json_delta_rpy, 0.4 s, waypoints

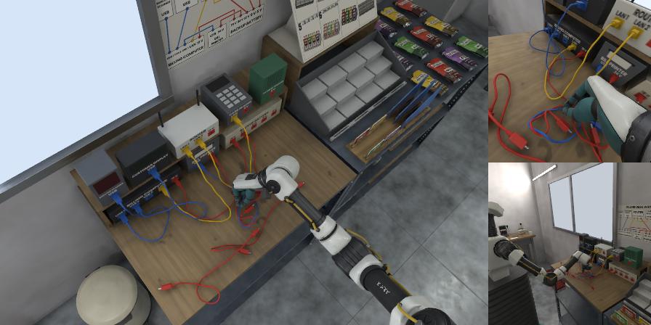R 577 -337 863, -6 34 -94, 98 18 0, 0, tips 14 38 125, 18 49 125, 6 44 72, -10 40 64, -21 39 57. Base. Camera 327 85 1967, 26 -44 -86, -82 -57 5

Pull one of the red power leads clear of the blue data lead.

{"arm": {"position": {"x": -1.3, "y": 0.5, "z": 3.3}, "rotation": {"roll": -0.7, "pitch": -0.1, "yaw": 0.0}, "thumb": {"thumb_x": 0.7, "thumb_y": 3.6, "thumb_z": -0.9}, "index": {"index_x": -0.1, "index_y": 2.7, "index_z": 0.3}, "middle": {"middle_x": 0.0, "middle_y": 0.1, "middle_z": 2.4}, "ring": {"ring_x": -0.1, "ring_y": 0.3, "ring_z": 1.7}, "little": {"little_x": -0.1, "little_y": 0.3, "little_z": 1.5}}, "base": {"forward": -0.1, "left": 0.1, "turn_left": 0.0}}
